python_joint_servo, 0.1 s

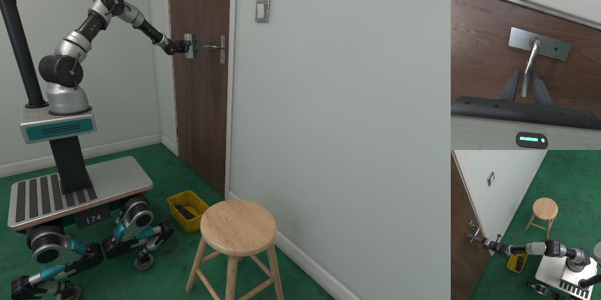R joints -28 42 -10 85 33 -39 65, 823 204 1021, 100 0 0, 0 -10 -100, 33. Torso joints 24. Camera -41 -1198 1120, 52 74 -43, 82 -57 2
arm.servo_j([-0.484, 0.730, -0.179, 1.486, 0.569, -0.675, 1.135])
arm.gripper.move(0.033)
torso.move(0.024)

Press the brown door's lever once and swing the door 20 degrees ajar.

arm.gripper.move(0.003)
